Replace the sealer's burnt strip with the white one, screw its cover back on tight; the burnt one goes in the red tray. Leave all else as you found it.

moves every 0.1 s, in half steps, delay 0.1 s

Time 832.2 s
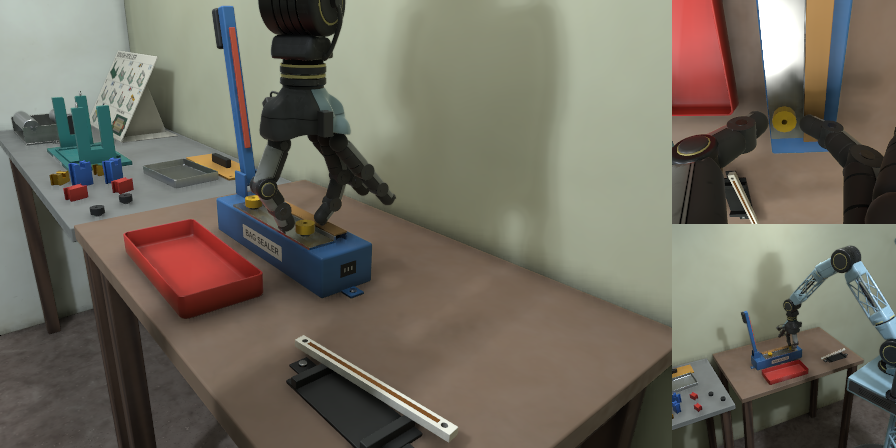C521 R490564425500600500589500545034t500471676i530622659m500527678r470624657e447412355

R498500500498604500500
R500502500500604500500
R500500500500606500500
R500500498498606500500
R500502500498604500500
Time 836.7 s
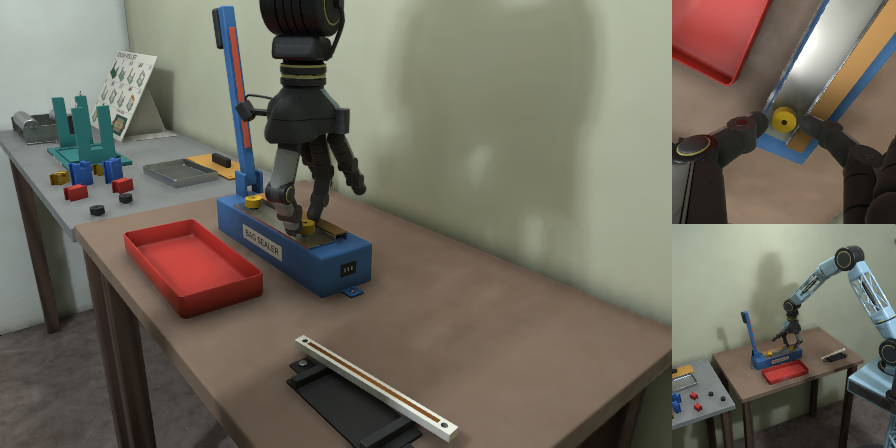C521 R490564424500600500553500585033t500471676i530623659m500527678r470622660e456413350

R500500500498596500500r500504497
R500500500498596500500
R498500500498596500500i500503497r500502498
R500500500500596498500r500501499
R500500500500598498500
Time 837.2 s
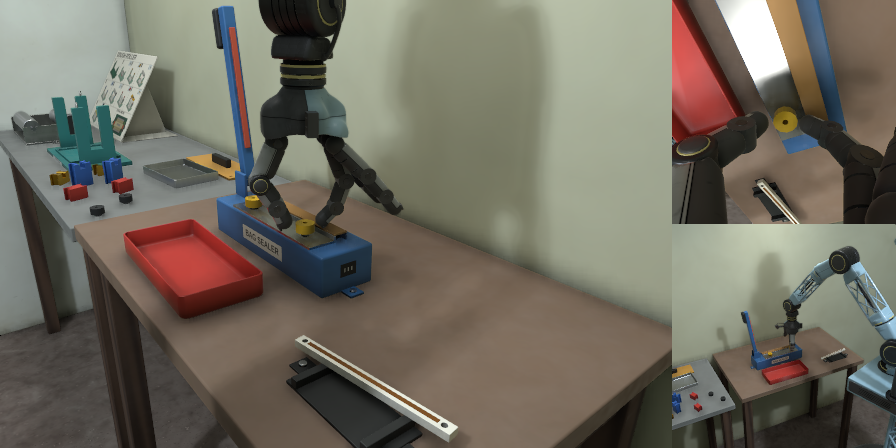C521 R490564424500600500597500524033t500471676i530622659m500527678r470625657e446412356

R500500500500598500500
R500500500498596500500
R500502500498596500500
R498502500500596500500
R500500500500596500500t500502500i500502498m500499500
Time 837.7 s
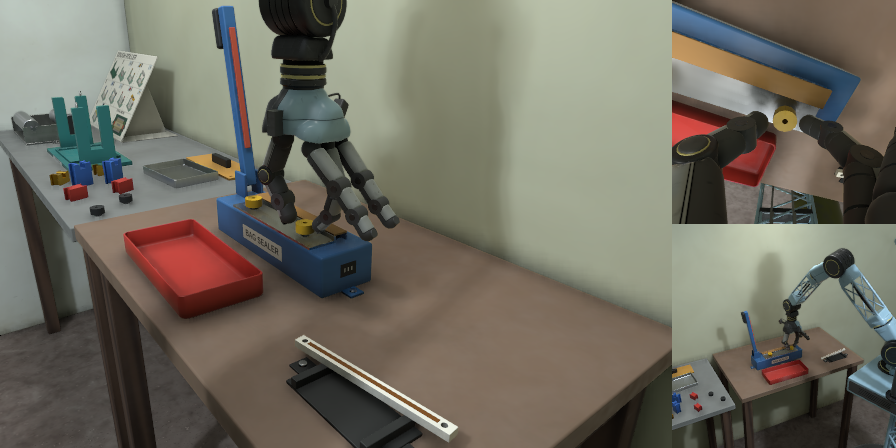C521 R490564425500600499576500435033t500471676i530622659m500527678r470625657e436414363

R500500500498596500500t500505500m500495500
R500502500498590500500
R500504500500560498500t500505500i500503497m500495500
R500502500t500501500m500499500
R500502500500502500500t500503499i500502498m500494498r500498502
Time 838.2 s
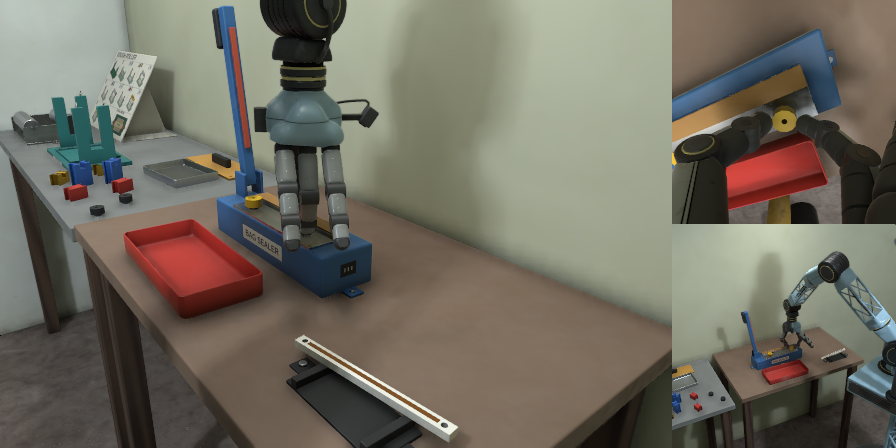C521 R490565424500600500517500401024t500475676i530621660m500523678r470625657e427416368

R500502500500492500500t500508497i500499501m500486495r500493506
R500500500500460500500t500512495i500495504m500480492
R500500500500426500500i500493506r500492506
R502500500500406500500t500512496i500492506m500480493r500492506
R500500500500402500500i500493505r500492506
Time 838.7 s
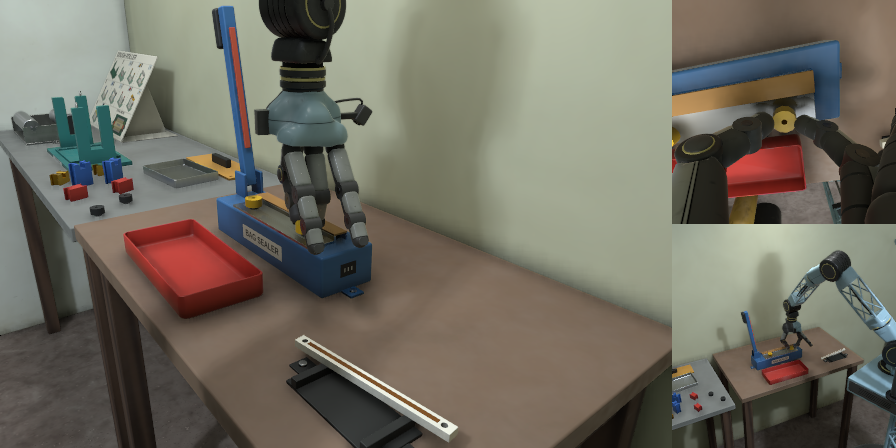C521 R490565424500600500541500409021t500477675i530617664m500521677r470618663e429416367

R500498500500402500500i500495503r500492505
R500500500500402500500r500492505
R502500500502402500500i500501499r500492505
R502498500502404502500r500492505
R500500502500404502500r500492504
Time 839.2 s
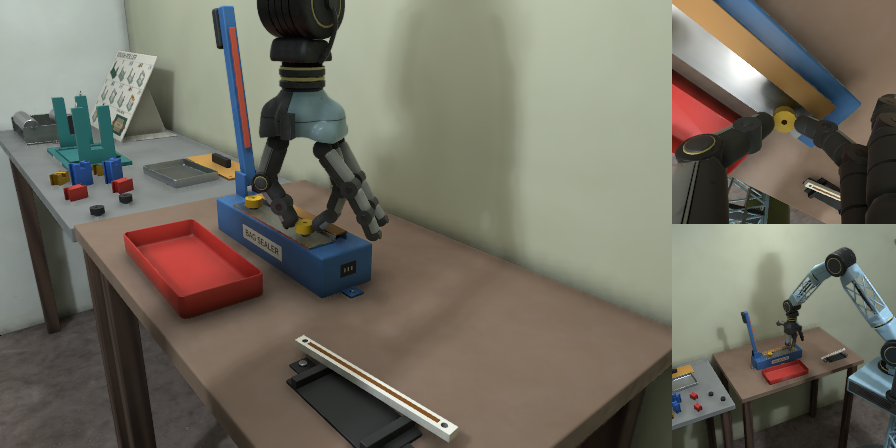C521 R490565424501600500598499480021t500477675i530603673m500521678r470605671e439413361

R500500502500404500500
R500500502502402500500e545498473
R500500500502402500500r500496502
R500500500500402500500
R500500500500404500500
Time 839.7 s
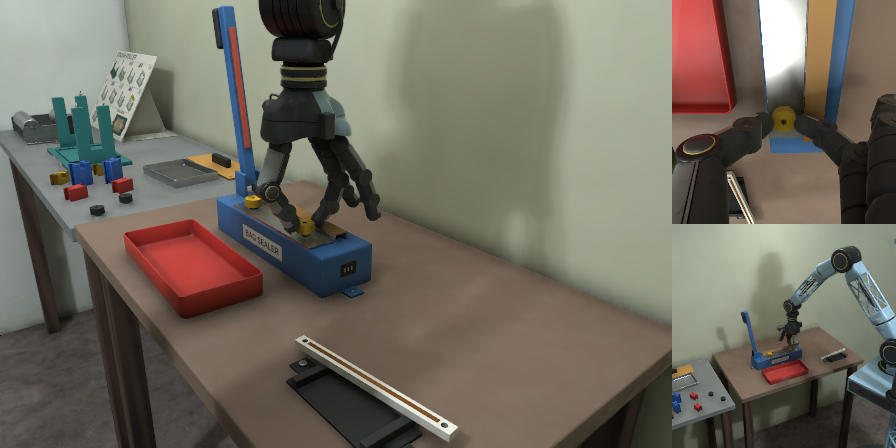C521 R490565424501600500579499561021t500477675i530603673m500521678r470597675e449412354

R500500500500404500500
R500500500500404500500
R500500500500402500500
R500498500500408502500t500509497i500504498m500486495
R500496500500442502500t500503499i500501499m500495498
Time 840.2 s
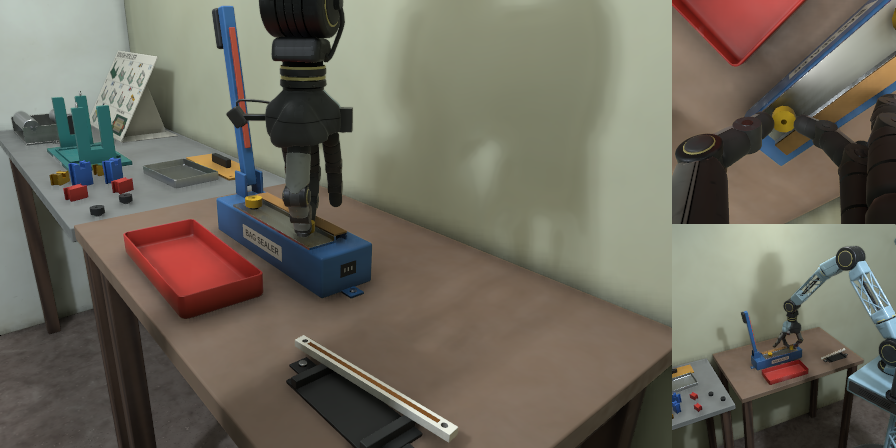C521 R490565424501600500505500600021t500477675i530603673m500521678r470595677e459413348

R500496500500478500500t500499500i500501500m500501500
R498496500i500499501
Rt500499500i500496503
R500498498t500499500m500501500
Rt500496500i500502499m500503500r500504498
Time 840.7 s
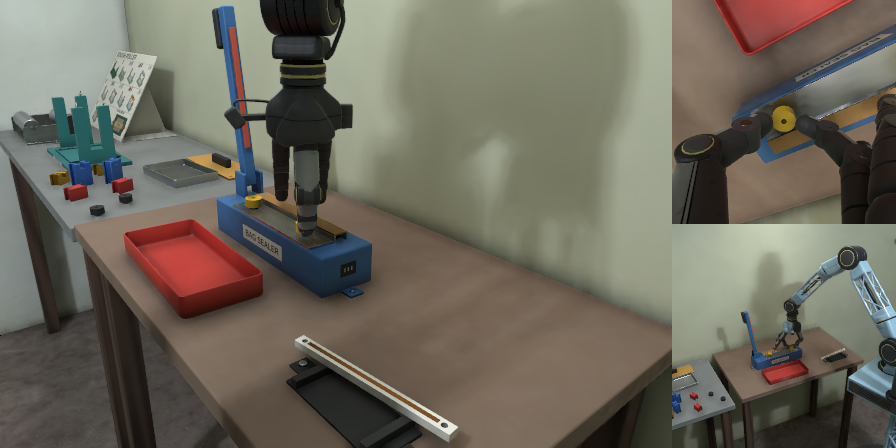C521 R490564424500600500488500599024t500476675i530603674m500523678r470595677e462414346

Ri500505497m500504500
Ri500510494r500508496
R500500500500506500500t500498500i500508494r500516491
R500500500500538500500i500513491r500518489
R500500500500572500500t500499500i500509493r500516489
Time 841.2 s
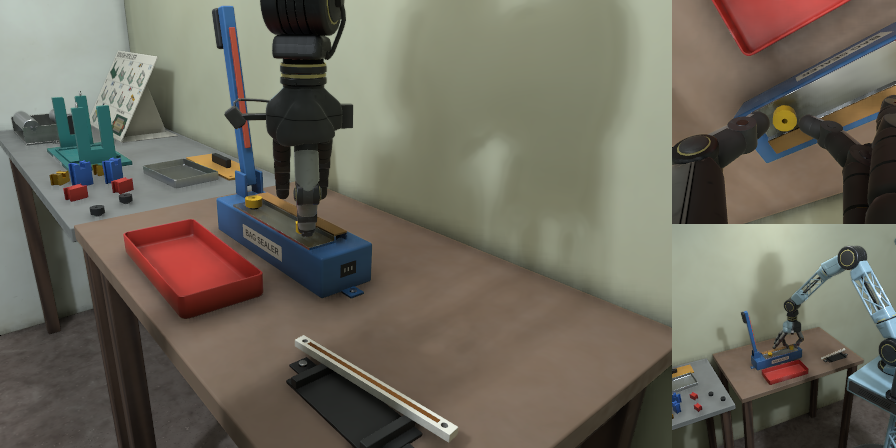C521 R490564424500600500491500600032t500472675i530607671m500527678r470607670e461413346

R500500502500592500500i500516487r500513490
R498500500500598500500i500512490r500509493
R498500500500598500500r500506495
R498500500500596500500
R500500500500596500500t500499500i500506494
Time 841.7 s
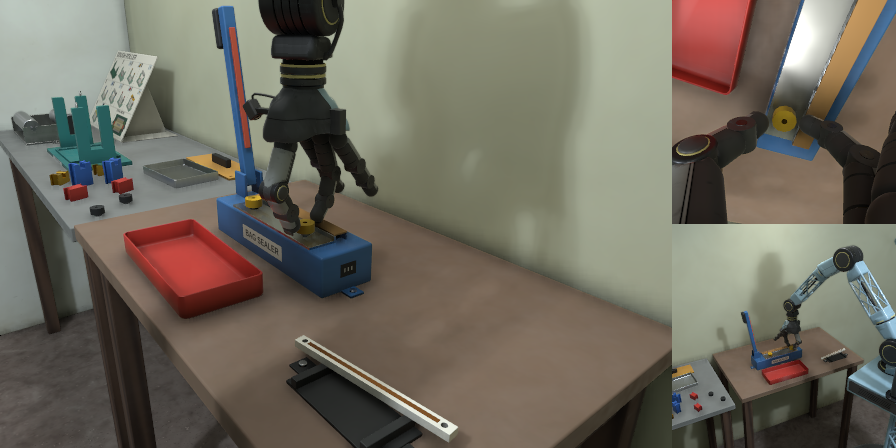C521 R490564424500600500567500574032t500471676i530619662m500527678r470624658e453412352

R500500500500598500500i500503497r500502498e469500519
R500500500500598500500i500503497
R500500500500596500500i500503497
R498502500500596500500i500503497
R498500500498596500500i500503497
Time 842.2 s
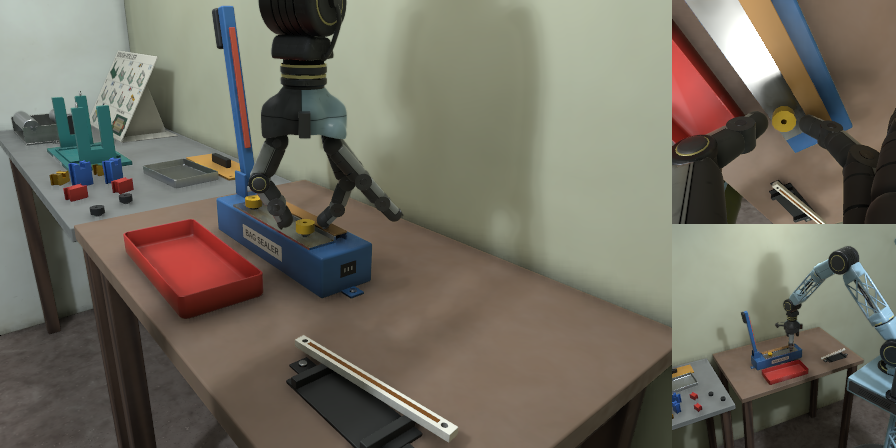C521 R490564424500600500600500498033t500470676i530617663m500527678r470622659e444412357

R500500500498596500500
R500500500500596500500i500505496
R500502500500596500500i500506495
R500500500500596500500t500501500i500509492m500498500
R500502502498598500500t500504500m500495500
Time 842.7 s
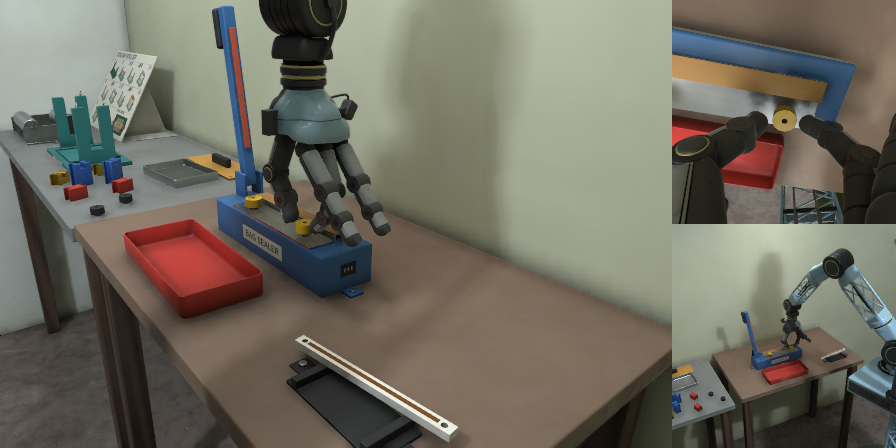C521 R490564424500600500570500429033t500470676i530618663m500527678r470622659e434414363

R498502500498590500500
R500504500498558500500t500504500m500495500
R500504500500524500500t500504500m500500499
Rt500504501m500501500
R500500500500492498500t500502500i500504496m500495499r500502498
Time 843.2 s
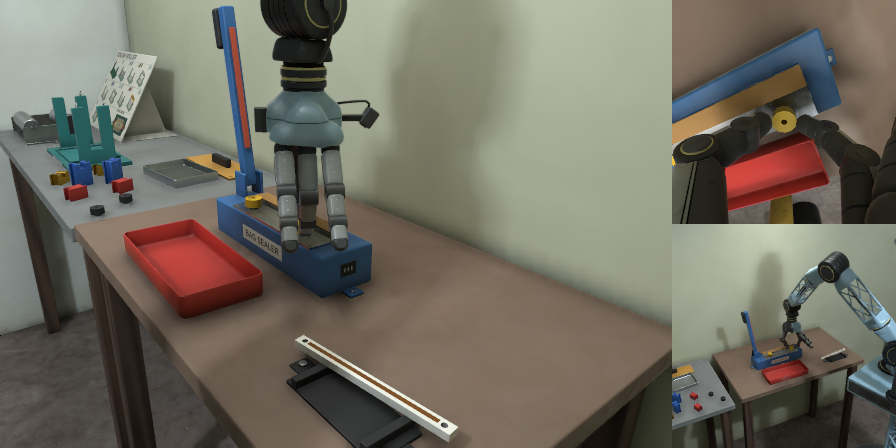C521 R490565424500600500516500401025t500475676i530620661m500523678r470622659e427416368

R500500500500460498500t500506498i500501499m500486496r500499501
R500500498500426500500t500510495i500497502m500478492r500495504
R502500498500406500500t500511495i500494505m500478491r500492506
R502500500500402500500t500512496i500493505m500478492r500491507
R502498502502402500500i500495503r500492506
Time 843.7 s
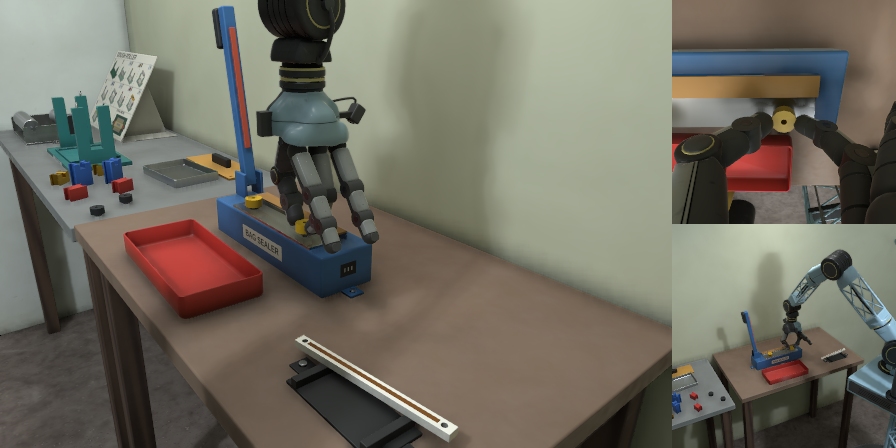C521 R490565424501600499563499422022t500476675i530613666m500521678r470616664e432415365

R502498502502402500500t500512496i500496503r500492505
R502498502502402500500i500494504r500494504
R500498502500402500500i500494504r500495503
R500498502500402500500i500498501r500494504
R500498502500402500500i500499500r500495503
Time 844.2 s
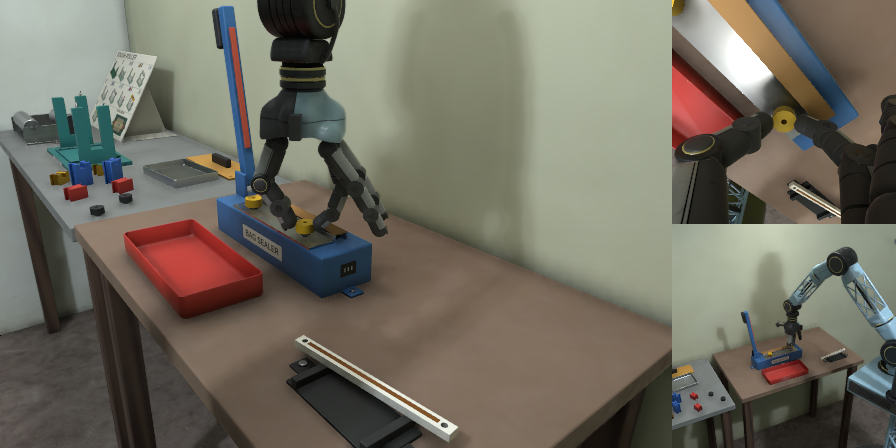C521 R490565424501600500600499497021t500476675i530605672m500521678r470606671e441413359

R500498502500402500500i500499501m500479492
R500498502500402502500i500496502r500499500
R500498502500402502500
R500498502502402500500i500500499r500499500
R498498502502404500500i500499500r500497501e545502471
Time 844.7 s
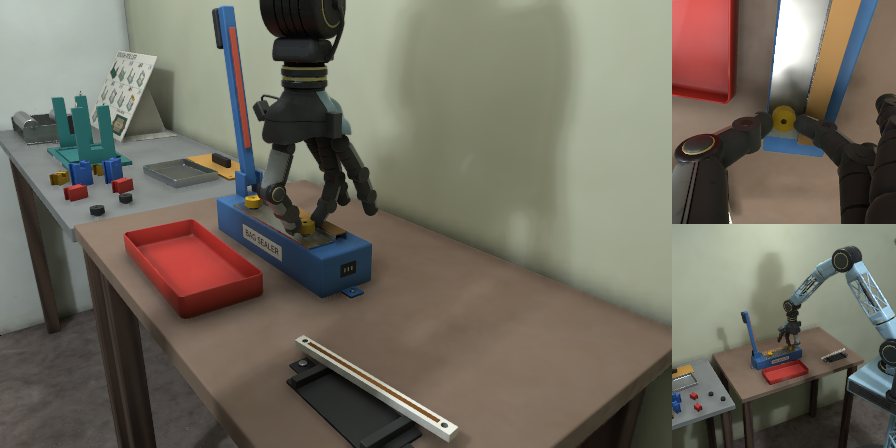C521 R491565424500600500567500574021t500476675i530602674m500521678r470602673e451413353

R498498500500404500500i500496502r500496502
R498500500500404500500i500494503r500496502
R498498500500408500500t500509497i500497502m500484494
R498496500500440502500t500503499i500502499m500495498r500501500
R498494498t500499500i500504498m500501500r500502499
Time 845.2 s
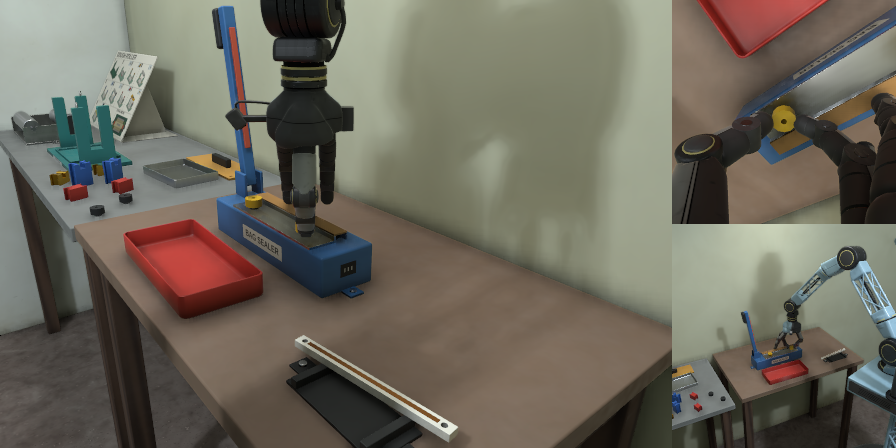C521 R490565424501600500491500600022t500476675i530598675m500521678r470597676e461414347

R498494498500498500500
Rt500499500
Rt500498500m500500499
Rt500496500m500502500
Rm500504500
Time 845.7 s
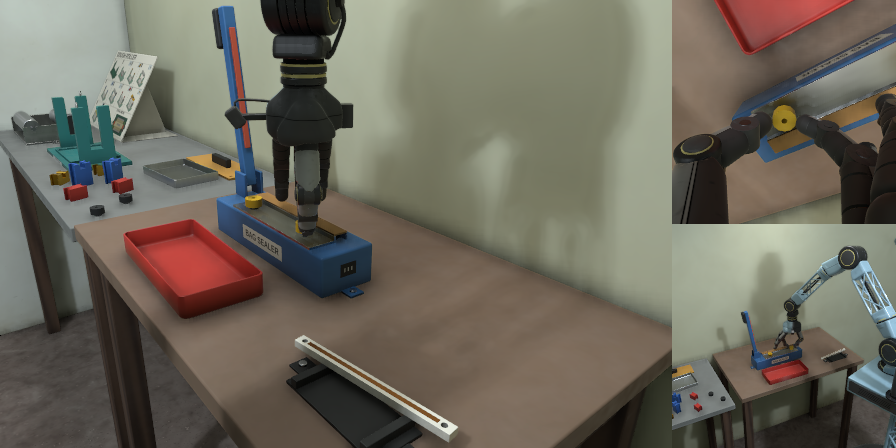C521 R490564424500600500487500599025t500475675i530602673m500523678r470599675e462414346

Rt500498500
R500502500t500504500i500523483m500496500r500526482
R500506500
R500506500i500519486
R500506500t500499500m500499499r500507494
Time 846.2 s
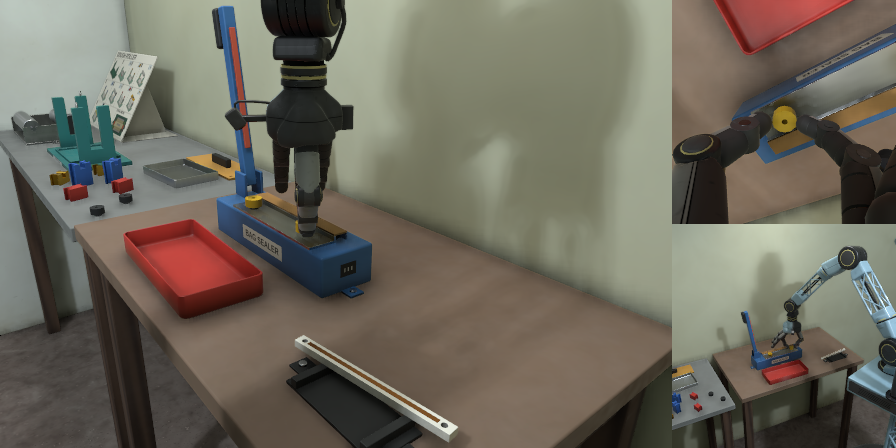C521 R490565424500600500488500599025t500475675i530620660m500523678r470621660e462414346

Rt500503499i500500501m500492497r500499500
Rt500508497i500493506m500485494r500494505
R500500498500478500500t500512496m500481493r500493506
R500500498500438500500i500490508r500492506
R500500498500408500500i500493505r500492506
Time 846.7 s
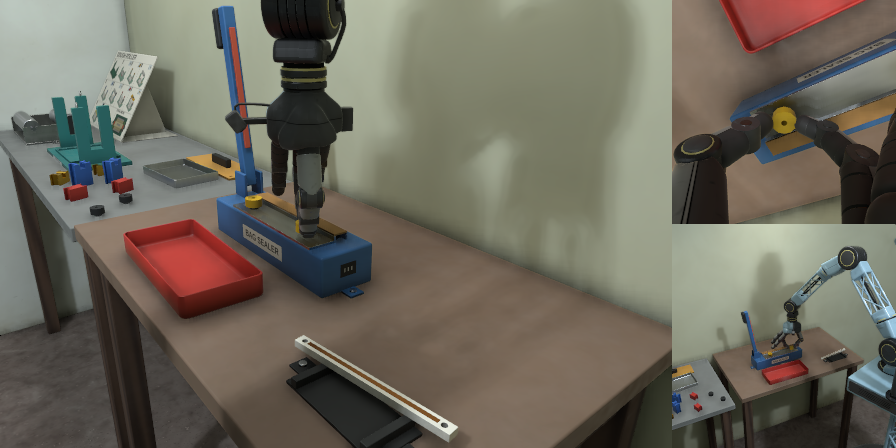C521 R490565424500600500478500597022t500476675i530616665m500522677r470619662e463414346

R500498500500398500500i500495503r500492506
R500498500500396500500i500498501r500492505
R500498498500396500500i500501499r500492505
R500498498500396500500i500503498r500492505
R500496498500396500500r500492505
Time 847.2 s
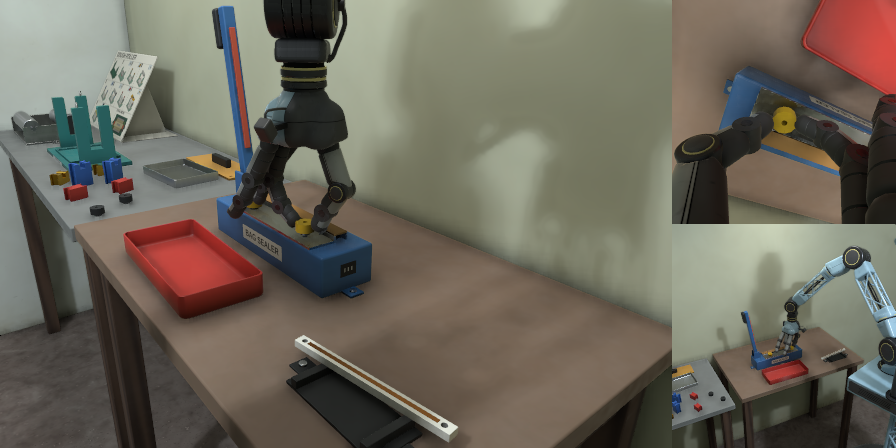C521 R490565424500600500410500543022t500477675i530604673m500522677r470606670e473417340

R502494500500418500500r500492504
R502490500500458500500
R500488500
R498490502500500500500r500496501
R500494500
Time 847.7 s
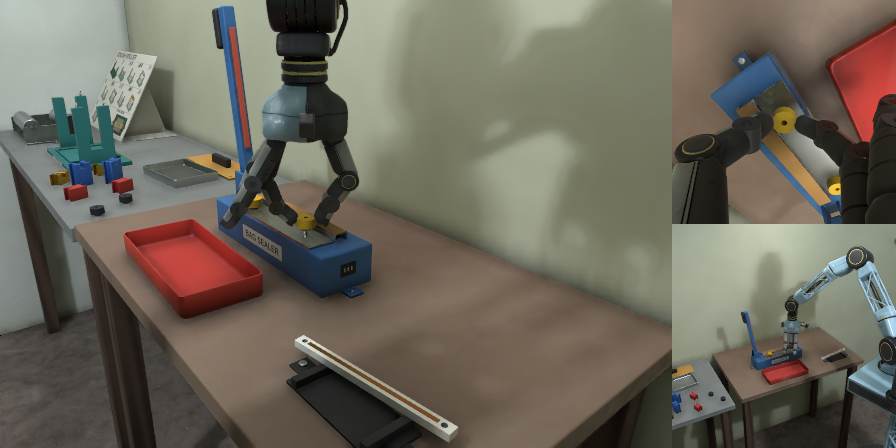C521 R490563424500600500400500498022t500477675i530604673m500522677r470597675e479420335

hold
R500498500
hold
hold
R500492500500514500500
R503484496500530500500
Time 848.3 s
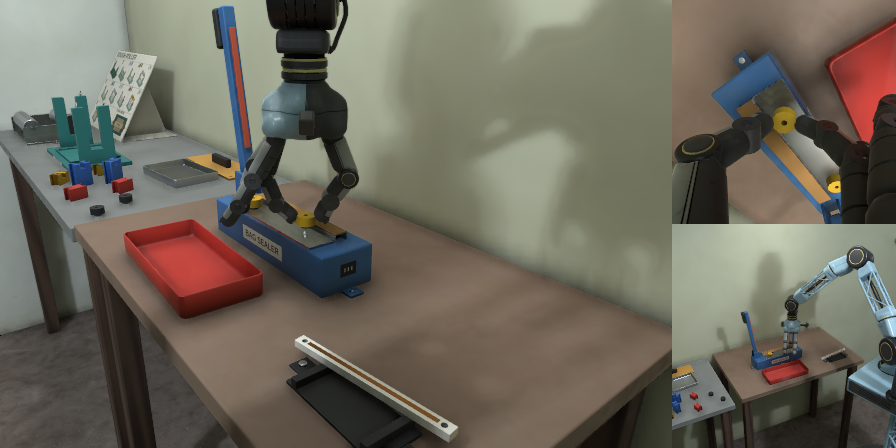C521 R490563424500600500400500498022t500477675i530604673m500522677r470594676e479419335

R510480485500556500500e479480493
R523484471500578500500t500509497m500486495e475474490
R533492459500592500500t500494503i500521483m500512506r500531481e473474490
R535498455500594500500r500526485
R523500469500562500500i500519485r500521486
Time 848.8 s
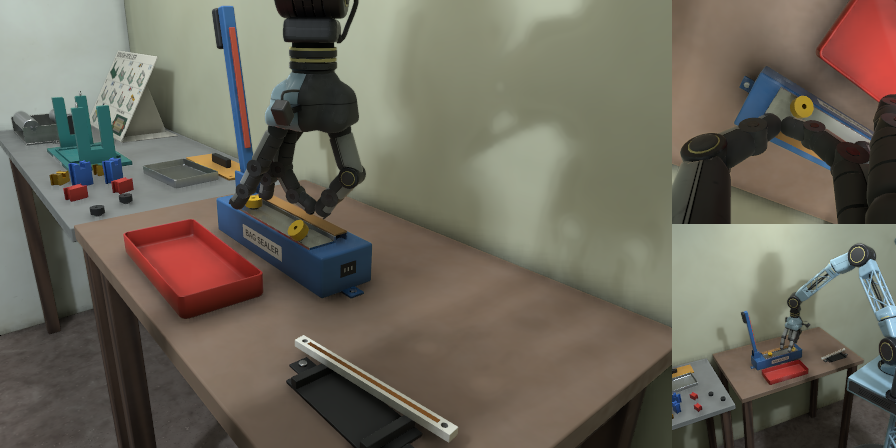C521 R493559421500600500409500541000t500485672i530605672m500506672r470595676e474414334

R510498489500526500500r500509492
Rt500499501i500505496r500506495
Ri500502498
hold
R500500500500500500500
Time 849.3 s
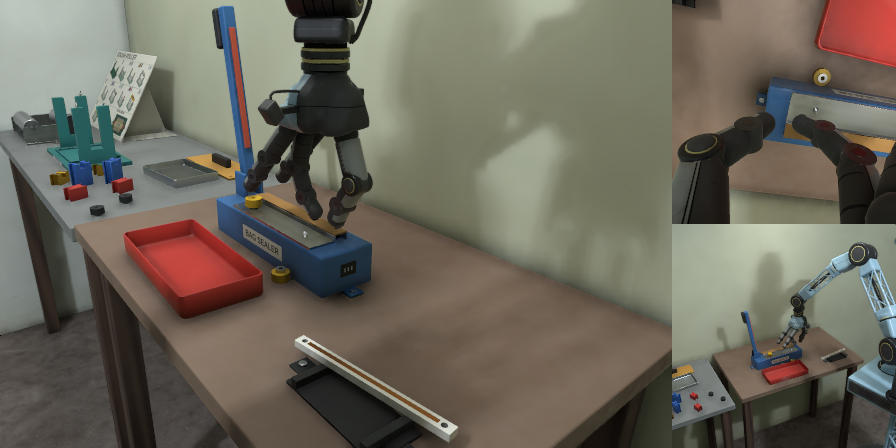C521 R497559416500600500430500571018t500478676i530624657m500519678r470625656e471412333

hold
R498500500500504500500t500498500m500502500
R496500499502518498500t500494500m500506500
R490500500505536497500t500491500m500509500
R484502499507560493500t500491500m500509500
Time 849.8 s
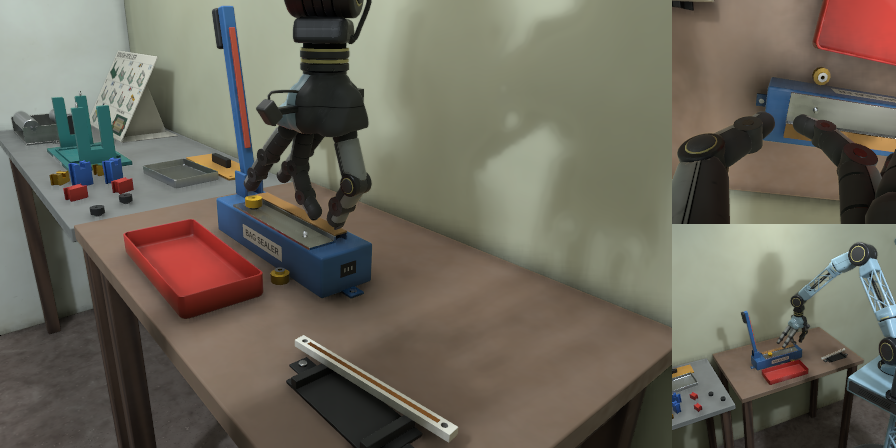C521 R497559416500600500431500572019t500478676i530625657m500520678r470625657e471412333

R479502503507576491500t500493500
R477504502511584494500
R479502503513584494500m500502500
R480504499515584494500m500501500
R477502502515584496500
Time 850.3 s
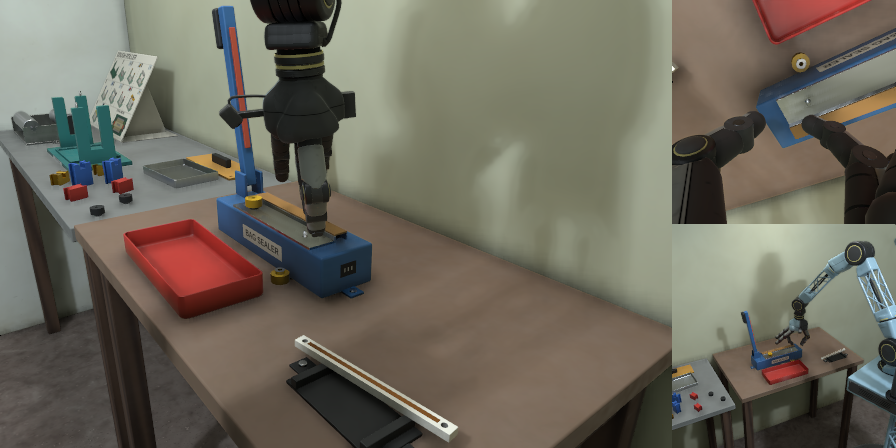C521 R493560416508599506491495599039t500467676i530625657m500530678r470625657e457406339

R475504502517584497500
R478504501519584497500
R478504501520582499500
R480504501520580499500
R482504501522578501500
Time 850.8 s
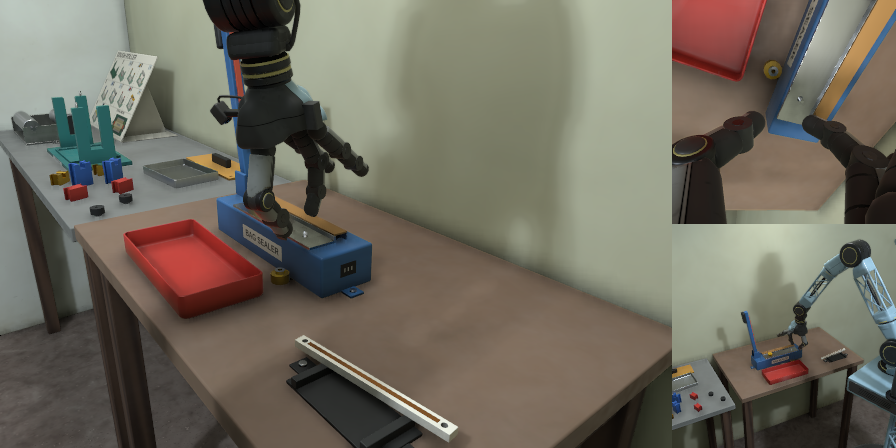C521 R487561417517598512560480578040t500467676i530625657m500530678r470625657e440403345

R479502503522576501500
R480504501524576502500
R480504501526576502500
R478506501528578504500
R480506501530578505500
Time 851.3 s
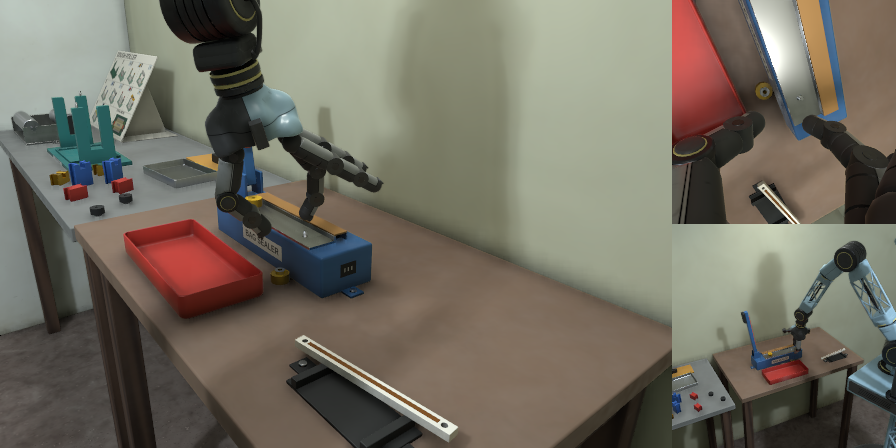C521 R483562417525595517593471524040t500467676i530625657m500530678r470625657e423402351

R482514501530574505500
R485524504530568505500
R491534505528560504500
R497542506528554502500
R499548504528550502500
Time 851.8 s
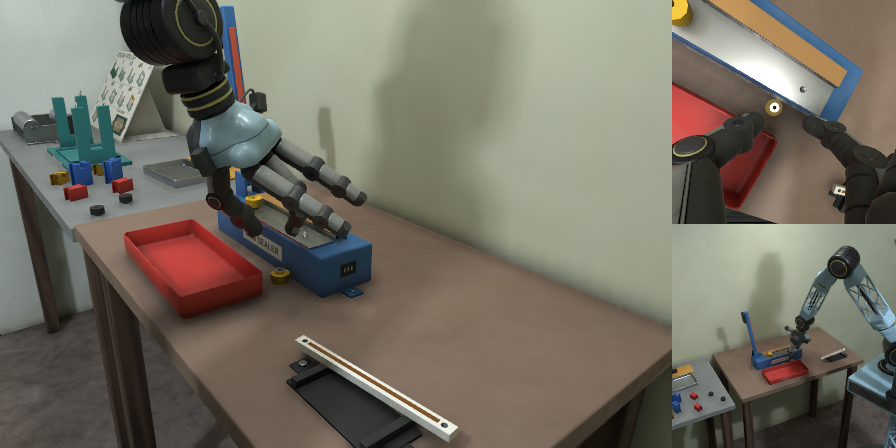C521 R479566418534591524585480452040t500467676i530625657m500530678r470625657e409406358

R499550504528548500500
R501540504524538502500
R499528504516524501500
R502514500508512501500
hold
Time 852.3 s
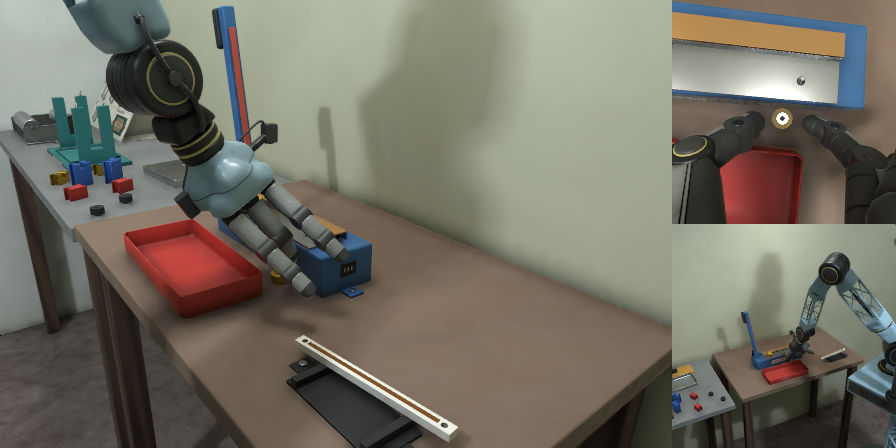C521 R479576419542586528562495421040t500467676i530625657m500530678r470625657e410413367

hold
hold
hold
hold
R502510502
R504522503
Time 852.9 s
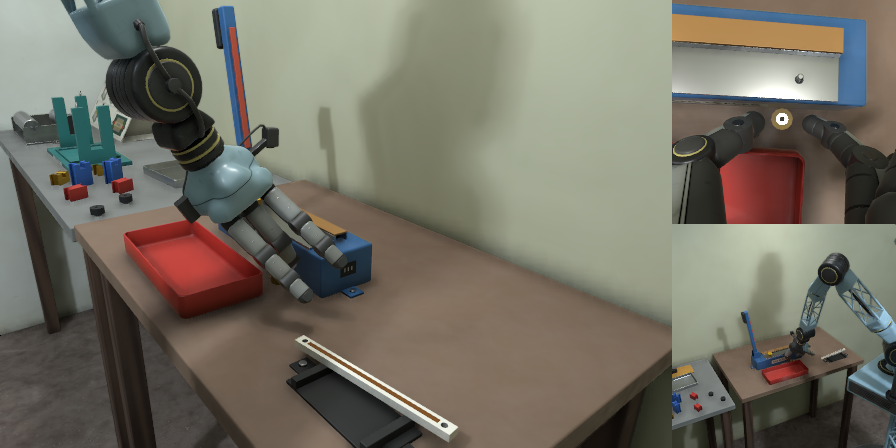C521 R479577419543586529561496420040t500467676i530625657m500530678r470625657e410413368

R504530503
R504530503
R502524502
R502516500
R500512498
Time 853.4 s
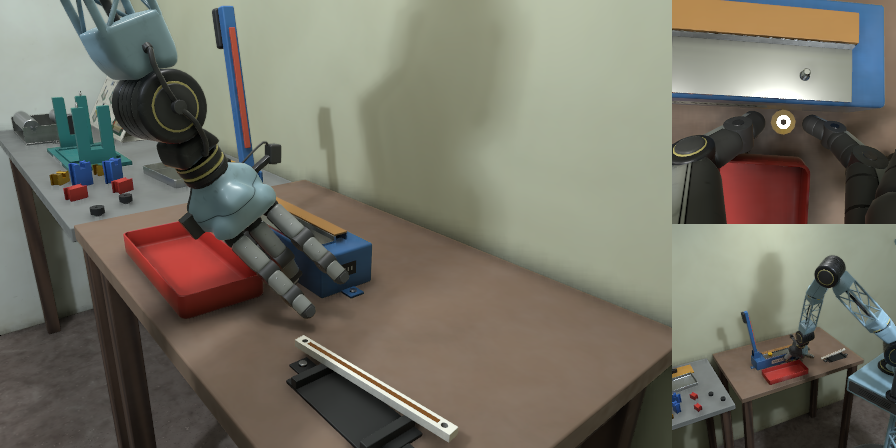C521 R480583420543586529561496421039t500468676i530625657m500530678r470625657e414417372

hold
hold
hold
R500506498t500502501m500496500
R500504498t500506501m500493500
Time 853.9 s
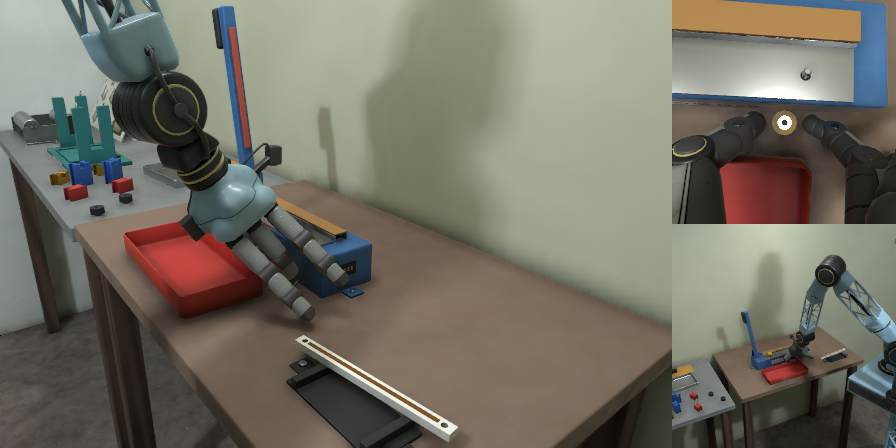C521 R480583420542586530561498420039t500468675i530625657m500530678r470625657e416417371

R500502498t500509501m500490500
R503504496498500498500t500505500m500495500
Rt500506500m500495500
Rt500503499m500497499
Rt500508498i500496504m500490497r500497502
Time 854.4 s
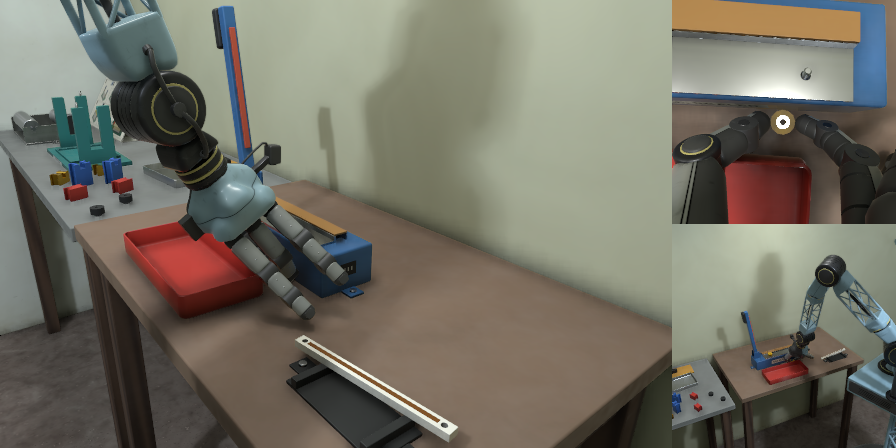C521 R480583420542585530561498421026t500473676i530625657m500522678r470625657e415417371

Rt500513496i500493506m500483494r500494506
Rt500515495i500493506m500480492r500492506
R500502498i500492506r500492506
R500496498t500514495i500492506m500481492r500492506
R498490498t500513496i500492506m500483494r500492505
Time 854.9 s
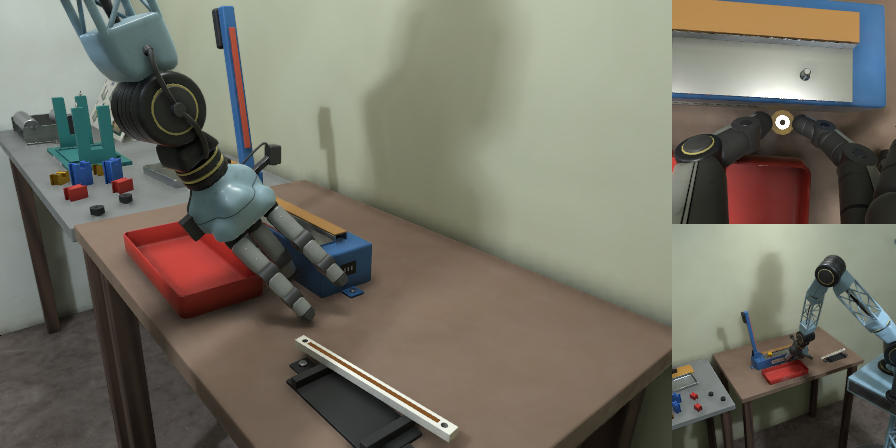C521 R480583420543585530561497420021t500475676i530618663m500519677r470617663e415417371

R498484498t500511496i500492505m500485494r500492505
R496486497t500506498i500492505m500492498r500492505
R498488498i500494504m500490496r500492505
Rt500501500i500492504m500494498r500492504
Rt500502500i500495502m500499500r500493504
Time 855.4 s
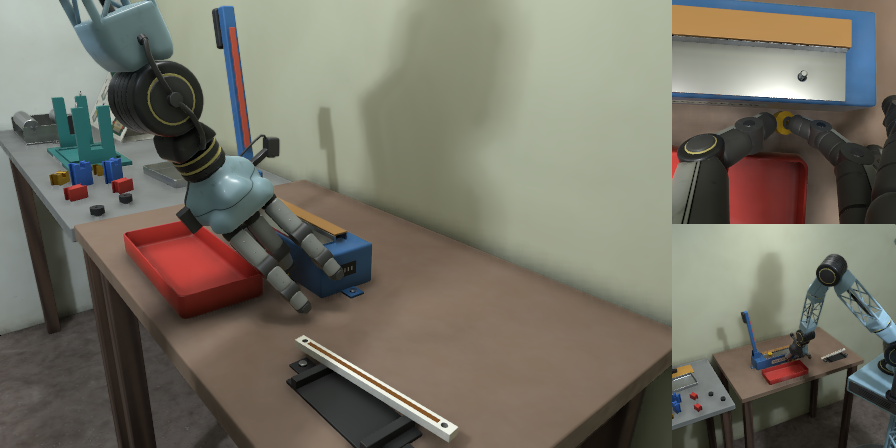C521 R479580420543585529561497420009t500480674i530606671m500513676r470605671e412415370

R500500500t500501501i500499500m500501501r500498501
Ri500504498m500501501r500504498
Ri500506497r500507496
Rt500501500i500506497m500499500r500508496
R503498494t500498501i500518488m500505501r500520487
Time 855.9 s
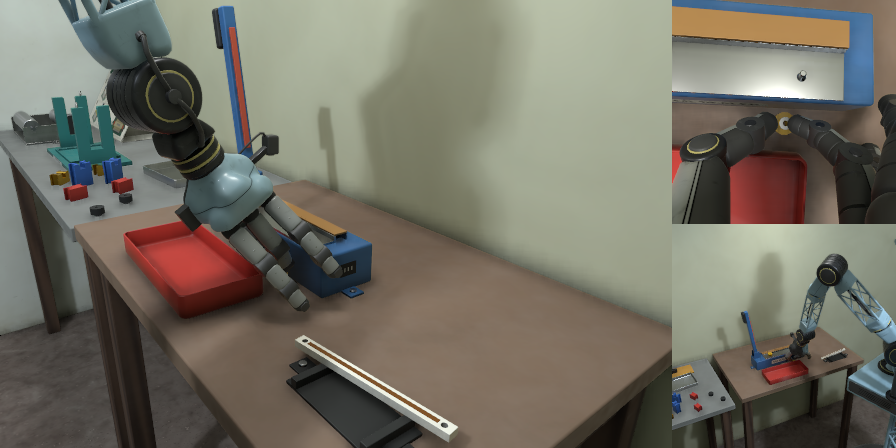C521 R479580420543586529561497420010t500481675i530604672m500514677r470602673e412415369

R506496487t500497501r500519487
R509496481i500512491m500505501
R509496479i500505496
R514496476i500505496
R519496471r500501499e524492488
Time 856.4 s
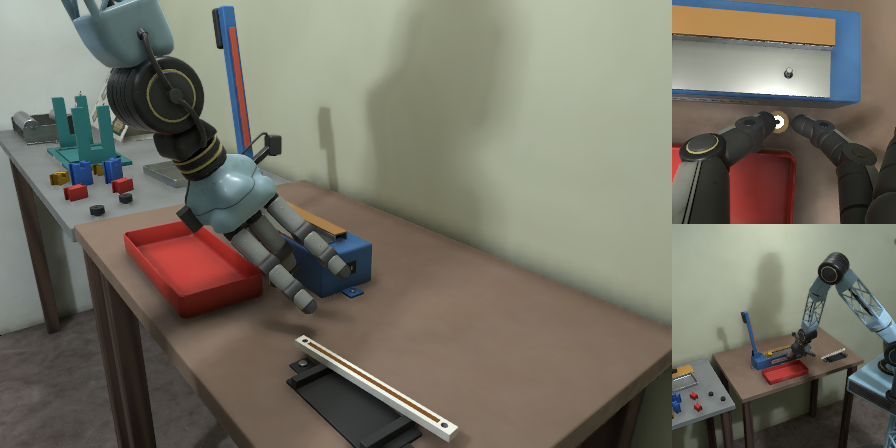C521 R481579416543586529560497420017t500479676i530622660m500519678r470624658e414414368

R528498462
R534500455
R538500449
R541500448
R540500450
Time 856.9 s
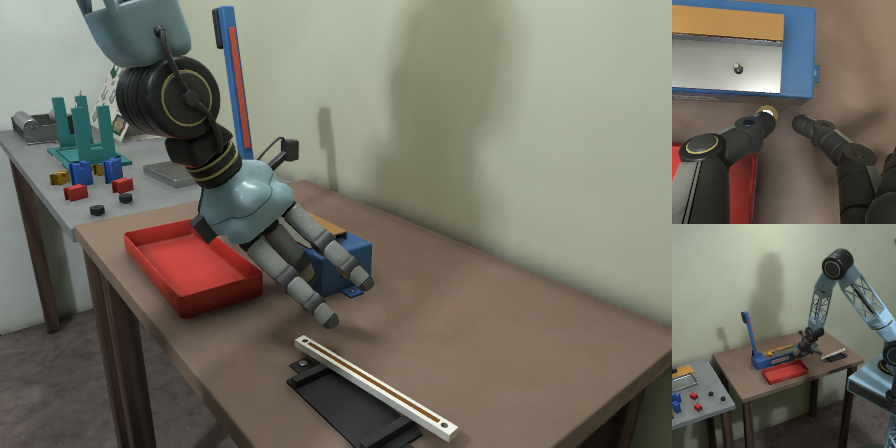C521 R488579406543586529561497421017t500479676i530625657m500519678r470625657e424411363

R538500449
R542500452
R547498457
R554500466
R558500477
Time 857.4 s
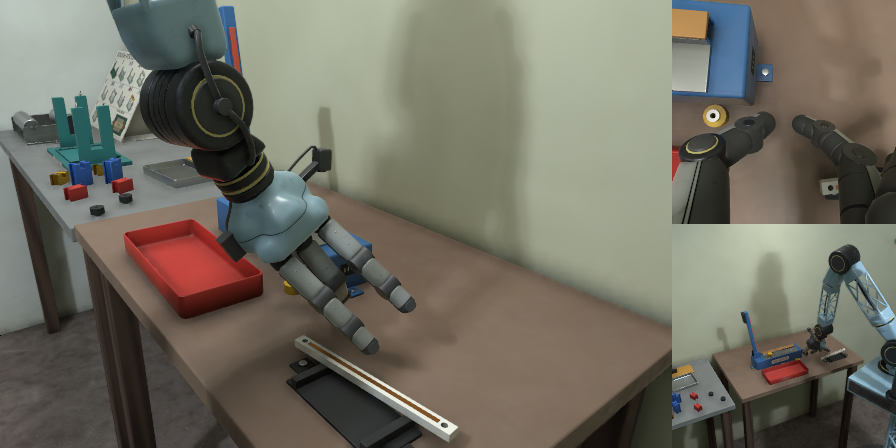C521 R498579394543586529561496420017t500479676i530625657m500519678r470625657e438409356

R562500490e543506485
R563498498e538508488
R564498508e536510491
R563500512
R560500516
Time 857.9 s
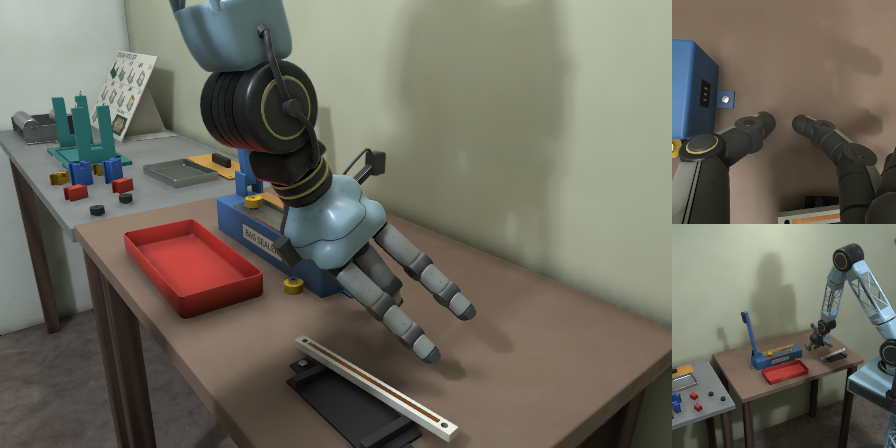C521 R514578392543586529561497420017t500479676i530625657m500519678r470625657e449410351

R556500515
R545498511
R527500506
R510500504
hold
